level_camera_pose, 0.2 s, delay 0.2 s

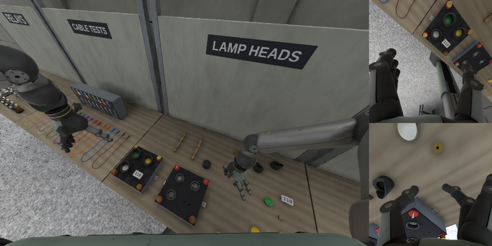R 256 706 245, 0 100 -1, 54 0 -84, 48, tips 0 -33 145, 23 102 129, 0 32 147, -23 102 129. L -384 412 286, 0 100 -1, 98 0 18, 126, tips 0 76 145, 23 -74 147, 0 -74 147, -23 -74 147. Base. Camera 802, 0 73 69, 100 0 0
R564676311500600499554500416048t500500500i500500500m500500500r500500500 L404603321500600499598500518126t500500500i500500500m500500500r500500500 B500500500

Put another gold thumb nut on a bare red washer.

R582682315499600499586500449047r500500501 L405603321
